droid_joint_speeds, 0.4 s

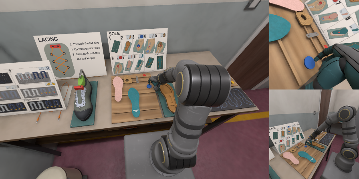R joints 1 13 -12 126 -121 -24 95, 456 -23 48, -6 -3 -100, 93 37 -7, 49, tips 13 -3 105, 13 79 104, 5 37 62. Torso joints 504. Base. Camera 13 150 647, 59 -7 -80, -12 -99 0

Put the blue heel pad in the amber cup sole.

[0.14, 0.18, 0.05, -0.26, -0.01, -0.44, -0.51, 0.61, 0.001, 0.020, -0.027, 0.002, -0.019, -0.020, 0.000, 0.000, 0.000, 0.000, 0.000, 0.000, 0.000]
